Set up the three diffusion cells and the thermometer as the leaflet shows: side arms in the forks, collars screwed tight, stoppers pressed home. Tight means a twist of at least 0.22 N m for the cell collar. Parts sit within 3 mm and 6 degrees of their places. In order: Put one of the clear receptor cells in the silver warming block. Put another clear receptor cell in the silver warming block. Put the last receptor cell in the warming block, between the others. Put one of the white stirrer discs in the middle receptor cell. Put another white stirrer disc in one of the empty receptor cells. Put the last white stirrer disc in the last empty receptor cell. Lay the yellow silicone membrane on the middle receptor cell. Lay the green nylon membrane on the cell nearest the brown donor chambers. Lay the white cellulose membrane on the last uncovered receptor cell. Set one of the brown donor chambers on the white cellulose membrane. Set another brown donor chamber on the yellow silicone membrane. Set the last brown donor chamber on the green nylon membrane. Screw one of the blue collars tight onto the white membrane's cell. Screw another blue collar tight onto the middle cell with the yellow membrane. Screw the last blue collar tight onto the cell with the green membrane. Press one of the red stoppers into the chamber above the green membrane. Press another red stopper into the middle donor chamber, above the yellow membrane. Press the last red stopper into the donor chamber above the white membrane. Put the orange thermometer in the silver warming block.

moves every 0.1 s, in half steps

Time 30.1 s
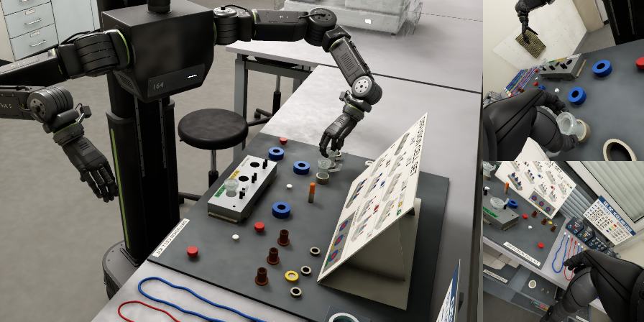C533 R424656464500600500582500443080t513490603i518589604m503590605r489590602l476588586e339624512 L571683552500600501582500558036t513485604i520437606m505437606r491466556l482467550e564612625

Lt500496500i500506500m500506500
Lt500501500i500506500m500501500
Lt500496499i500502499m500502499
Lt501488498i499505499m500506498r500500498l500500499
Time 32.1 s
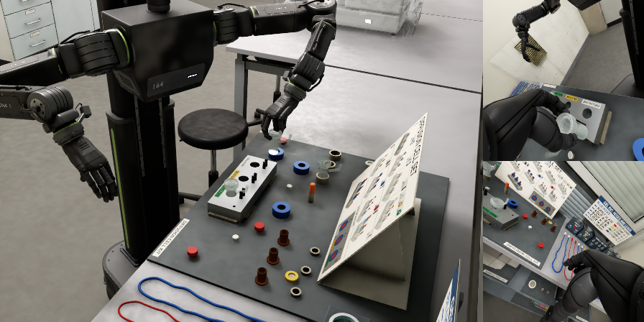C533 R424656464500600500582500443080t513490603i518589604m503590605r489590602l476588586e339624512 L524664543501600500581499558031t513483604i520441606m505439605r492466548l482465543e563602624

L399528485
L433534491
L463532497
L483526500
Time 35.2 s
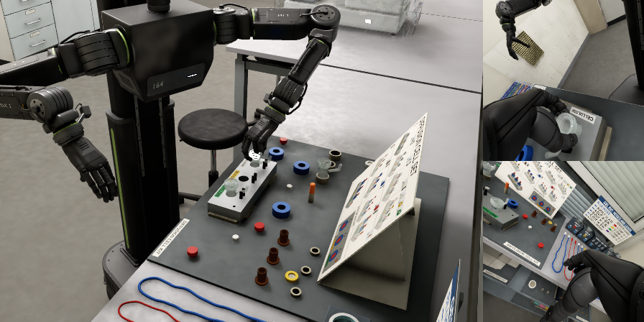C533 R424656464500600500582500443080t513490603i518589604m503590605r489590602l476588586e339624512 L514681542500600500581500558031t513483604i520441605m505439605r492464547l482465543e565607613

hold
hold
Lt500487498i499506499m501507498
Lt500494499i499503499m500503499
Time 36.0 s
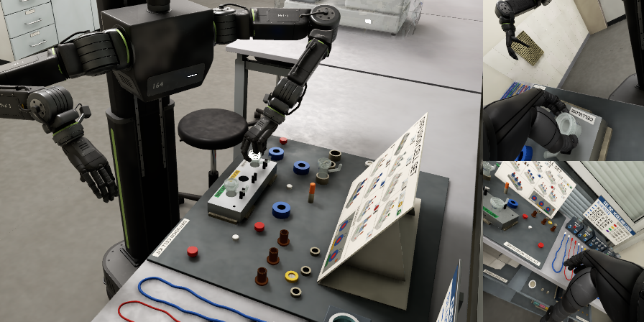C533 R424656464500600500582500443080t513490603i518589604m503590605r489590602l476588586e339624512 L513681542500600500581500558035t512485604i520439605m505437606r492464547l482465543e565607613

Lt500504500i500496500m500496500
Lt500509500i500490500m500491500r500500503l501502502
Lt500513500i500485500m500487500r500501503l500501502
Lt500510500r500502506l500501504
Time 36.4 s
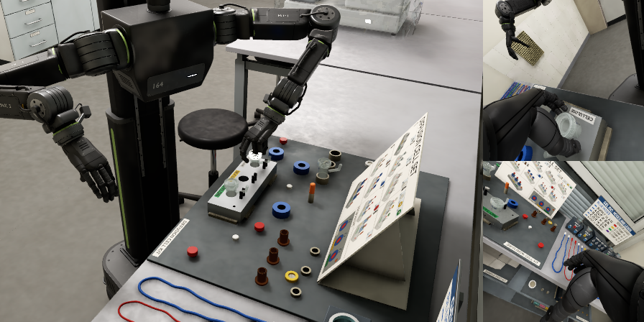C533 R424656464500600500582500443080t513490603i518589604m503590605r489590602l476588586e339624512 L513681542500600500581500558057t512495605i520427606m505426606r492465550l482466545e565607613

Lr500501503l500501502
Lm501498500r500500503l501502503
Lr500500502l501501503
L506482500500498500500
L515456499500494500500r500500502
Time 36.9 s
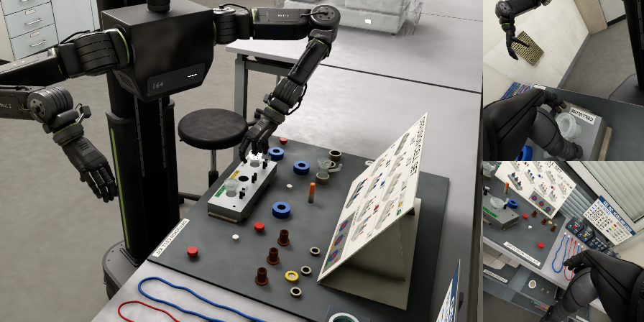C533 R424656464500600500582500443080t513490603i518589604m503590605r489590602l476588586e339624512 L513681542500600500581500558064t512499604i520423605m506423606r492466554l482467549e565607613

L542436496500480500500l500500501
L575428493500464500500r500500501
L603438490500448500500
L621452488500440500500e491482561
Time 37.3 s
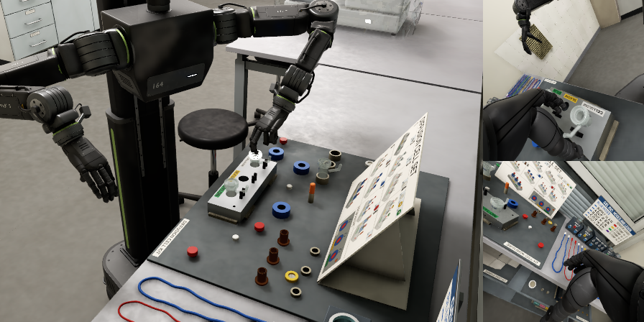C533 R424656464500600500582500443080t513490603i518589604m503590605r489590602l476588586e339624512 L522671540500600500572500569064t512499604i520423605m506423606r492466555l482468550e564604621

L630470487500434500500
L633482486500432500500
L635492485500432500500
L640500484501432498500
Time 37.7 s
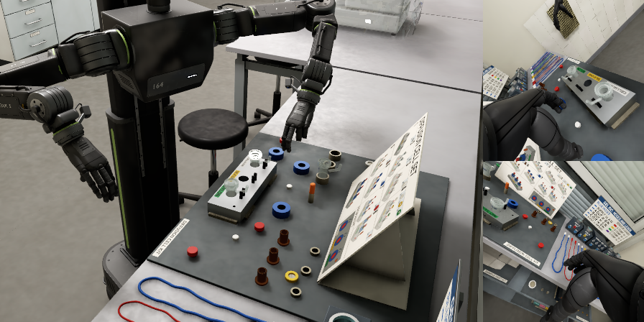C533 R424656464500600500582500443080t513490603i518589604m503590605r489590602l476588586e339624512 L542668538499600500544500590064t512499604i520423605m506423606r492466555l482468550e563603628

L631510485501442498500
L617518489501456498500e501500490
L586522492499472497500
L550522497
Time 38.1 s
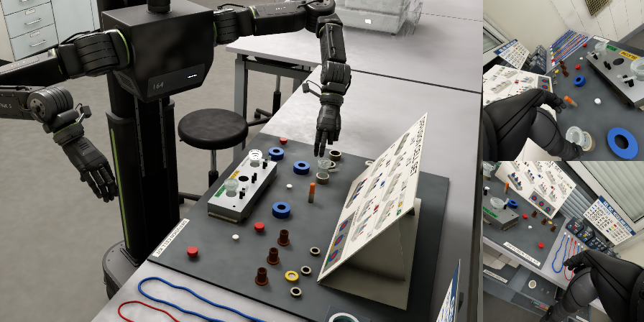C533 R424656464500600500582500443080t513490603i518589604m503590605r489590602l476588586e339624512 L560670536499600500519500598064t512499604i520423605m506423606r492466555l482468550e563603628

L523518500
hold
L502504501
L500500500500500500500
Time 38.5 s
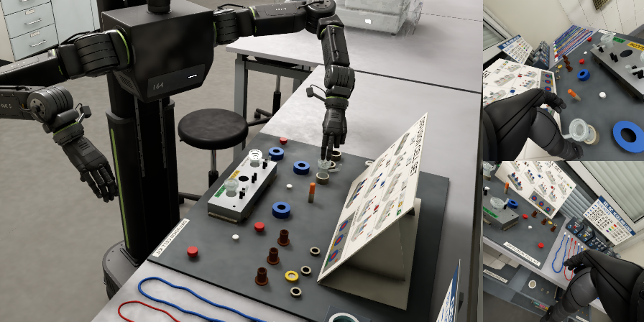C533 R424656464500600500582500443080t513490603i518589604m503590605r489590602l476588586e339624512 L563672535500600500517500599064t512499604i520423605m506423606r492466555l482468550e563603628

hold
hold
L497514501t500499500i500501500m500501499
L497530501t500495500i500505500m500505499
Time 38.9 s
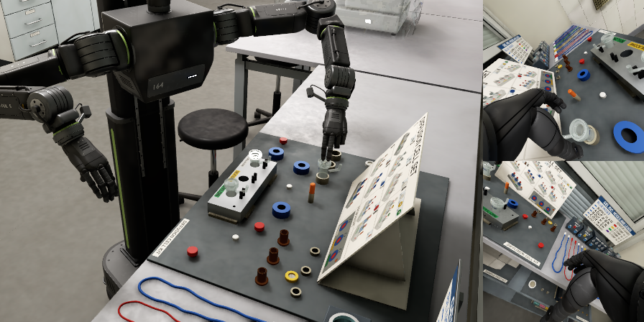C533 R424656464500600500582500443080t513490603i518589604m503590605r489590602l476588586e339624512 L563672535500600500517500599064t512499604i520423605m506423606r492466555l482468550e563604627

L498544499m500505500
L500550500t500495500i500505500m500505500
L500546500t500495500i500505500m500505500
L499538502t500495500
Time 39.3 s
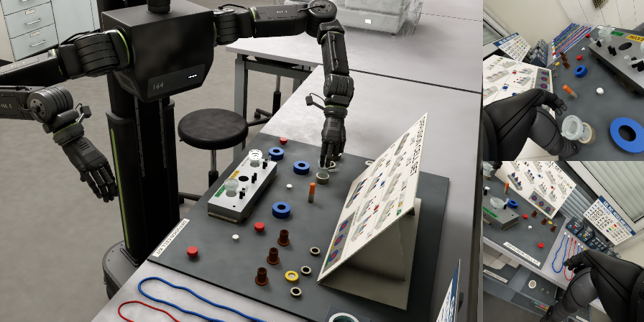C533 R424656464500600500582500443080t513490603i518589604m503590605r489590602l476588586e339624512 L563679535500600500517500599052t512493604i520429605m506429605r492466555l482468550e564606625

L499524502t500497500i500502500m500501500
L497514503t501491500i499505500m500504500r500500499l500499499
Lt500498500i500502500m500501500r500501500l500499500
Lt500491499i500505499m500505499r500500499l500500499
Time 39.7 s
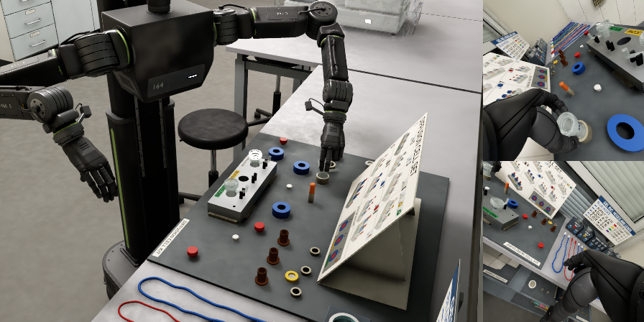C533 R424656464500600500582500443080t513490603i518589604m503590605r489590602l476588586e339624512 L563682535500600500517500599041t513486605i520434605m506433605r492466555l482467549e564607624

Lt500503500i500498500m500499500r500500501l500500501
hold
Ll500500501
hold
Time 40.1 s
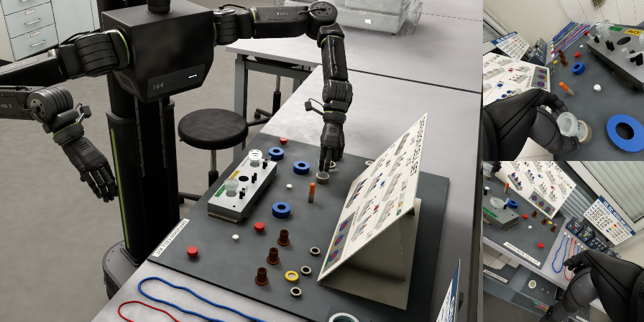C533 R424656464500600500582500443080t513490603i518589604m503590605r489590602l476588586e339624512 L563682535500600500517500599044t513489604i520432605m506432605r492466556l482467550e564607624

Lt500495500i500505500m500505500
hold
hold
Lt500496500i500505500m500505500
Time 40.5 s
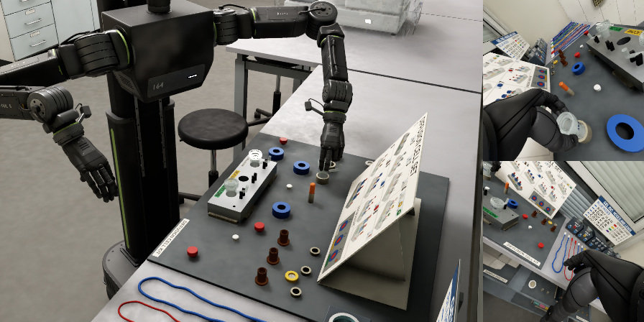C533 R424656464500600500582500443080t513490603i518589604m503590605r489590602l476588586e339624512 L563682535500600500517500599036t513485605i520437605m506437605r492466556l482467550e564607624

Lt500496500i500505500m500505500
Lt500501500i500505500m499500500
Lt500496499i500501499m500501499
Lt501488498i500504499m500504499r500500498l500500498
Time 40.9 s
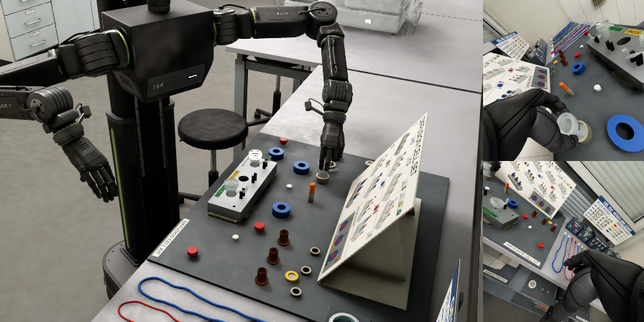C533 R424656464500600500582500443080t513490603i518589604m503590605r489590602l476588586e339624512 L563682535500600500517500599034t513485605i520439605m505438605r492466556l482467550e564607624

Lt501480496i499506499m500508498
Lt501486497i499506499m500507498r500500497l501500498
L499486502t501486497i499508499m500508498l501499498
L499462502r500500498
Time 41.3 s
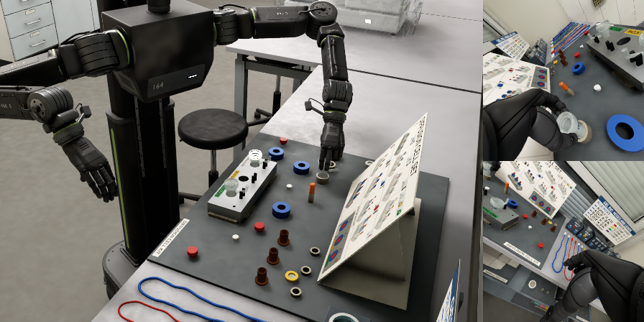C533 R424656464500600500582500443080t513490603i518589604m503590605r489590602l476588586e339624512 L563682535500600500517500599032t513482604i520439605m505438605r492466553l483466547e564607625

L482438498i499508498r500500498l500500498
L448424490t501485497r500500498l500500498e497464503
L412426484r500500498e498462495
L387436479t501483496i499509498m499509497r499500498l500500498e500472483
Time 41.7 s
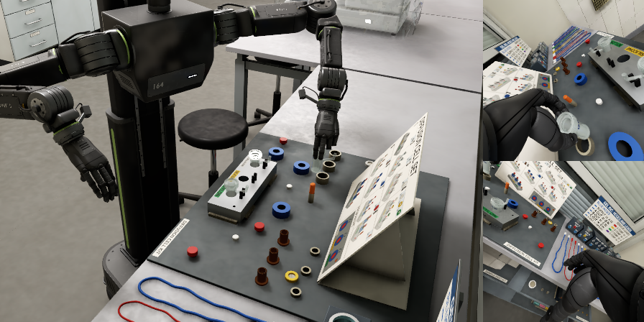C533 R424655464500600500582500443080t513490603i518589604m503590605r489590602l476588586e339624512 L556671533500600500516500599031t513483605i520440605m506438605r492466550l482466545e563603626

L371448475t501481495m499510497r499500498e502480471
L363458472t501480495r500500498l500500498
L359466473r500499498l500499499
L357474472l500499499
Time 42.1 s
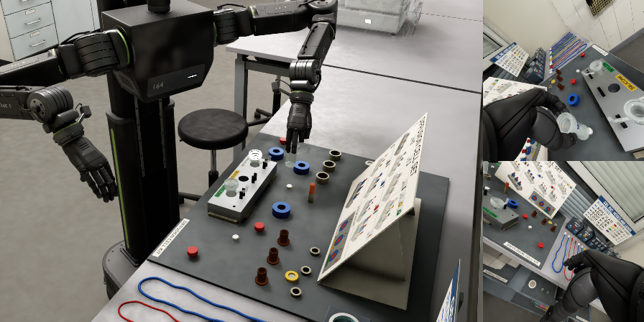C533 R424656464500600500582500443080t513490603i518589604m503590605r489590602l476588586e339624512 L535665529501600501517499599030t513482604i520440605m505439605r492466548l482466543e564600620

L356482474
L354492473
L365504475e493502394
L385520478e490514399
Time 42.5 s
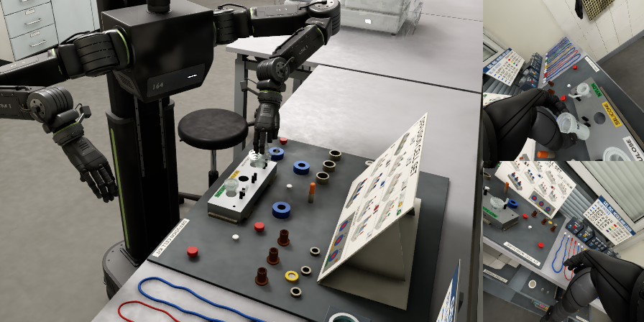C533 R424656464500600500582500443080t513490603i518589604m503590605r489590602l476588586e339624512 L514664525501600501517499599030t513482604i520440605m505439605r492465548l482465543e563599606

L414530484e490524420
L448532492e492526446
L475528499
L490522503t500487497i499506499m501508498r500499499
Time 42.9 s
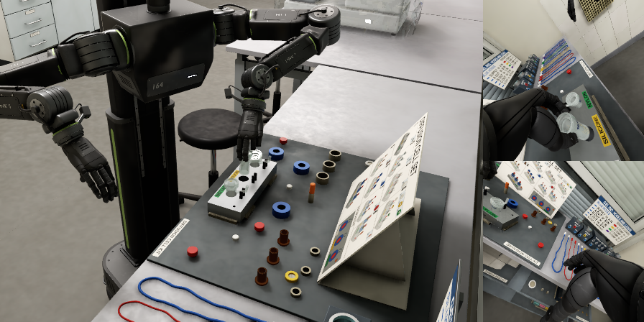C533 R424656464500600500582500443080t513490603i518589604m503590605r489590602l476588586e339624512 L505669523500600500516500599030t513482604i520440605m505439605r492465548l482465543e562602596

L499516504
L499512502
Lr500499500
hold
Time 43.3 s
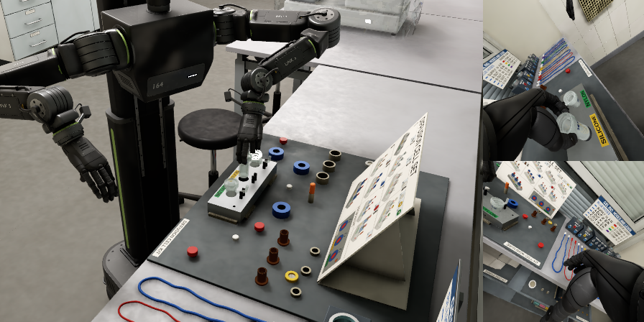C533 R424656464500600500582500443080t513490603i518589604m503590605r489590602l476588586e339624512 L505671523500600500517500599031t513483604i520440605m506438605r492464547l482465543e562604595

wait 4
L501500504
hold
hold
hold
L501498503
L502502501
L503504499t502486497
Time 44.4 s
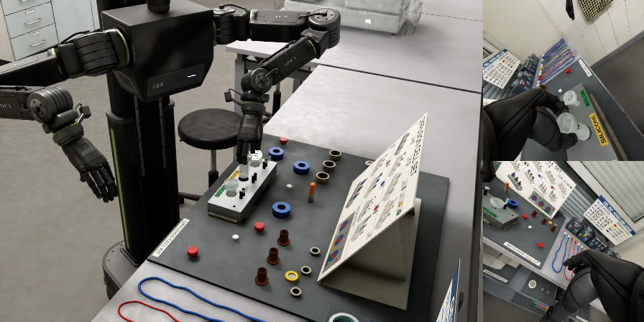C533 R424656464500600500582500443080t513490603i518589604m503590605r489590602l476588586e339624512 L505671523500600500517500599031t513483604i520440605m506438605r492464547l482465543e562604595

L503508499
L502512501
L501514503
L499514504
